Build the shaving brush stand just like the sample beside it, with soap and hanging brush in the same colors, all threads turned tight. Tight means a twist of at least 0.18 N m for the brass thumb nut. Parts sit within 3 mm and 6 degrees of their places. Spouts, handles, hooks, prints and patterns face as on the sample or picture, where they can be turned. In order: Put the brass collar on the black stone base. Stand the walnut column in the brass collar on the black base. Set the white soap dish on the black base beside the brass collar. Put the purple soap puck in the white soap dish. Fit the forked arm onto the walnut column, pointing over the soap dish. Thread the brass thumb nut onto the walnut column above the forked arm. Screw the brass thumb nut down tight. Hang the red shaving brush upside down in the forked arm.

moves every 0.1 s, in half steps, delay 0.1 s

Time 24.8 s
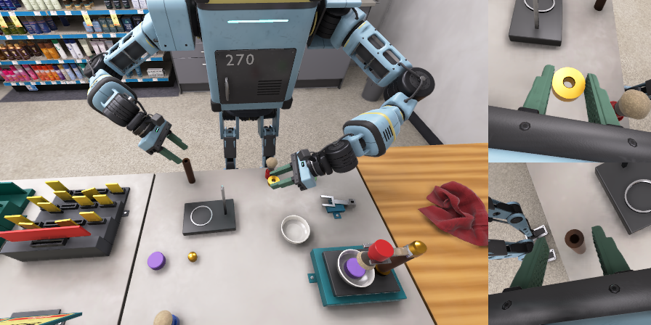C551 R455638371563577491486500401052e379603441 L525644351419558503504500600036e628591395

L422420467500490500500
L421422464500490500500
L420430463500490500500
L415448463500488500500
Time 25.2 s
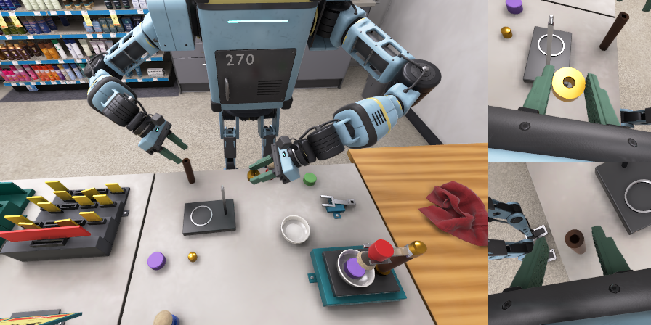C551 R455638371563577491486500401052e379603441 L510629345418558498498500600036e618580384

L415468463499488502500
L432492470499490502500
L455510479500494500500
L477514487500496500500
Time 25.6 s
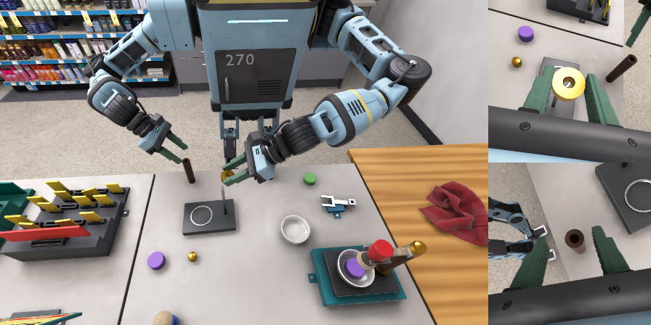C551 R455638371563577491486500401052e379603441 L491620336419558491489500599036e603574377

L493512496
L500506500
hold
hold
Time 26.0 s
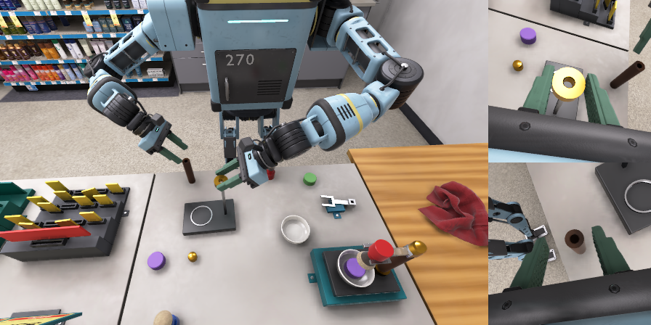C551 R455638371563577491486500401052e379603441 L488622335419558490487500599036e600576376

L500502500
L502502501502500501500
L502506501503500499500
L502514501
L500524500
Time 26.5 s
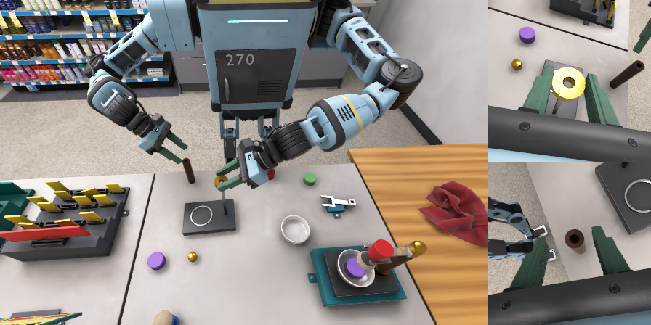C551 R455638371563577491486500401052e379603441 L488623335419558490487499599036e600576376

L500532500
L500542500
L500554500e491530504
L500568500
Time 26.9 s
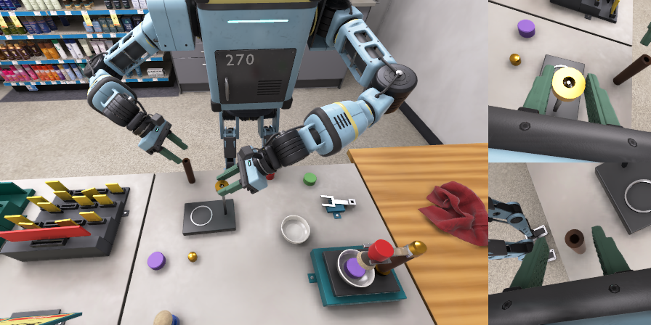C551 R455638371563577491486500401052e379603441 L488628335419558490487499599036e599581376

R498502499 L500580500
R499504497 L503586499
R500510496 L503588499
R506522494 L502586501
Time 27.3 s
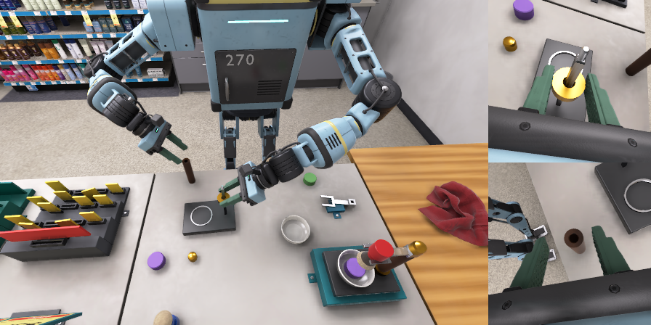C551 R455638371563577491486500401052e379603441 L488646335419558491487499599036e595592379

R509534496 L500582500
R514544496 L500566500
R515546497 L502548501
R512538500 L500528500
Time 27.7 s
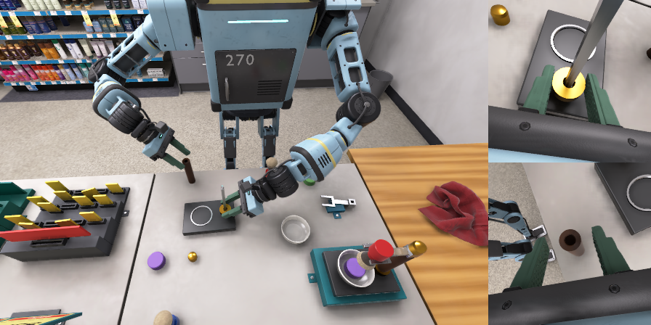C551 R457645370563577492487500401052e381607441 L488663335419558490487499599036e590604384

R509526501 L500514500
R504514500502500501500
R501506498
hold
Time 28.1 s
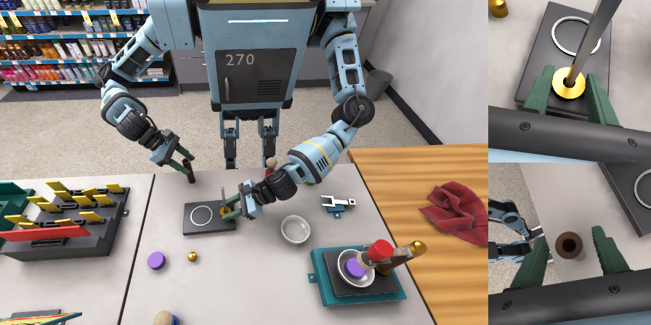C551 R459651370563577492487500401052e384611441 L488666335419557490487499599036e589607385

hold
R500498500500500500469 L502508501503500499513
hold
L500506500501500498500
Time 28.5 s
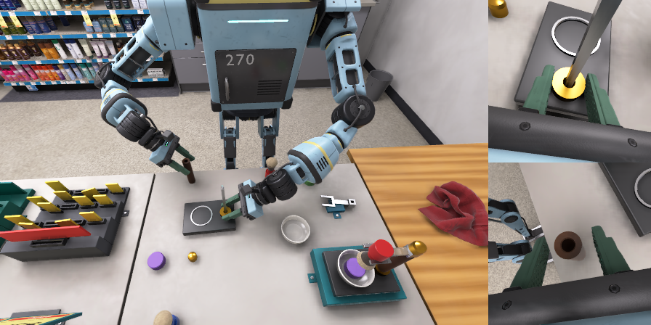C551 R459651370563577492487501401052e384611441 L488666335419557490487499599036e589607385

R499500497
L502500501
R500496500 L509496501
R500488500500500500495 L520488502
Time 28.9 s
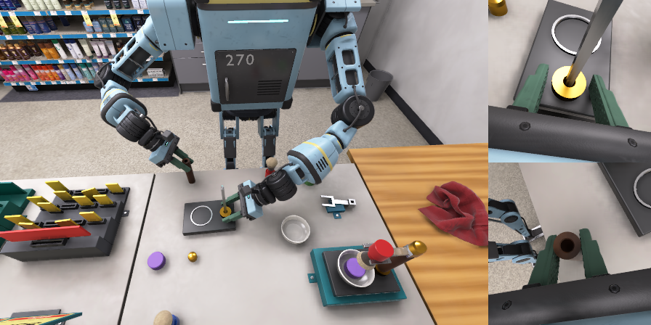C551 R459651370563577492487501401025e384611441 L488667335419558490487499599049e589607385

R500470500 L536474505
R503450499 L552466507500500500497
R509430492e496488475 L562470505501502498500
R519418479 L565480507
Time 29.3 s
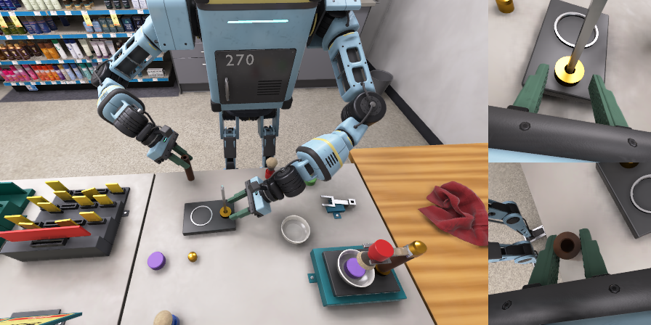C551 R459645370563577492487501401024e382608439 L495662336419558490487499599046e597603385

R534414462 L575490506500504496500
R549418447 L584498507501506491500
R558420439 L590500508501508491500
R559422437 L592502509502508492500e555480520
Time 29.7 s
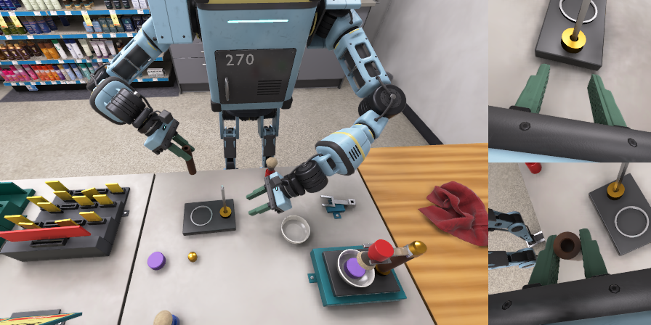C551 R465627363563577492487501401024e386609425 L511660337421561492490499599046e610599388

R558424434 L592502509502506492500
R559428433498500499500 L593500507501506491500
R563436430 L599502508500508488500
R566446429 L604502507500508488500
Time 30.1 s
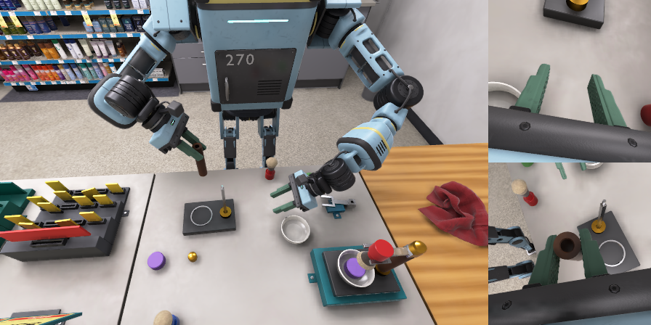C551 R478611349563577492487501401024e399608402 L531660339425566497494499600046e622596393

R560464435 L611500508500508488500
R549482447 L614502510502508489500
R528494468 L615500509500508488500
R512498484 L617502510500510488500
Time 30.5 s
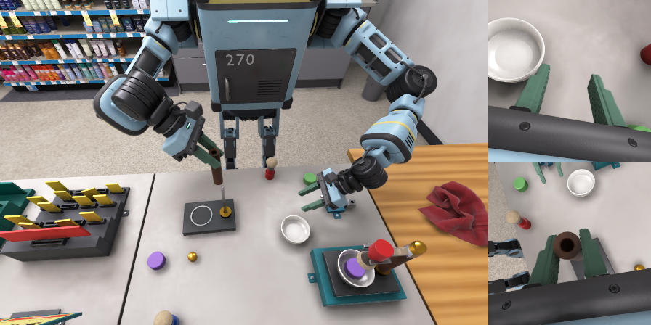C551 R491603335563577492487501401024e412604386 L555660341431572501500499600046e633592400

R503500495 L617500510500510488500e533476526
L615502509500508488500e530476524
L615500509500508488500e525480524
L611502508500508488500e520484521
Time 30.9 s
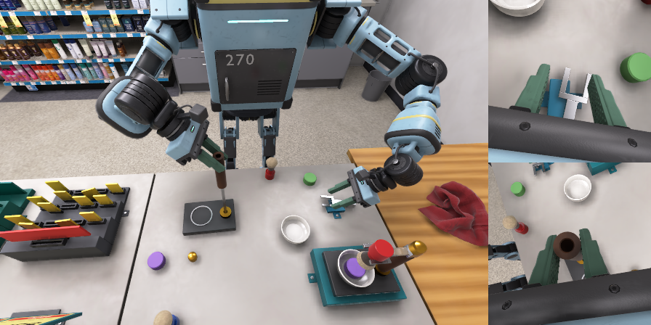C551 R493602333563577492487500401024e414603385 L580660342437578505507500600046e640587406

L587500506498506492500
L557502505499504495500
L529500503
L512500500
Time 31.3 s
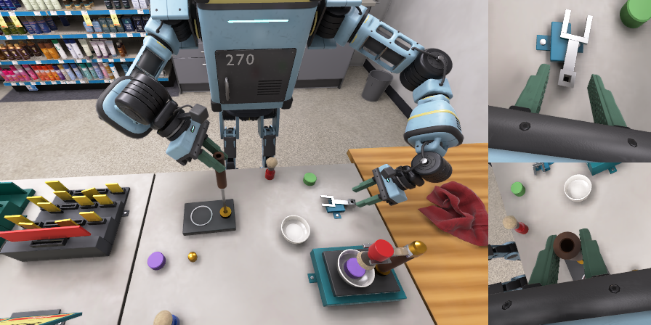C551 R493602333563577492487500401024e414603385 L598661344442581506511500599046e644585410

hold
hold
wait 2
R499500502
R499506502
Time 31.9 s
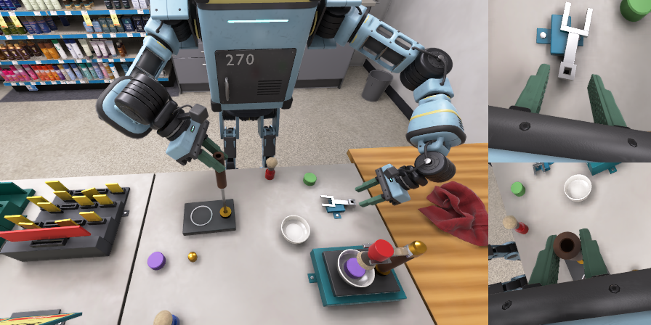C551 R493602333563577492487500401024e414603385 L600661344443582507511500599046e644584410

R499514502
R499524502
R499530502
R500542500e502524517
